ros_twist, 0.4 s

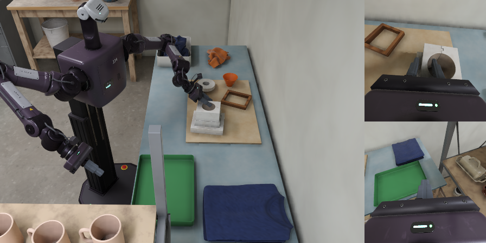R 417 -456 283, 80 14 -58, 18 -98 0, 0. L 521 307 139, 73 26 -63, 37 -93 5, 34. Base. Camera 1095 -1023 1232, -37 66 -65, 88 48 -1

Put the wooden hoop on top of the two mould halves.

right_twist: {linear: {x: 0.004, y: 0.020, z: -0.002}, angular: {x: 0.00, y: 0.00, z: 0.00}}
right_gripper: {position: 0.000}
left_twist: {linear: {x: 0.000, y: -0.002, z: 0.015}, angular: {x: 0.00, y: 0.00, z: 0.00}}
left_gripper: {position: 0.034}
cmd_vel: {linear: {x: 0.000, y: 0.000}, angular: {z: 0.000}}
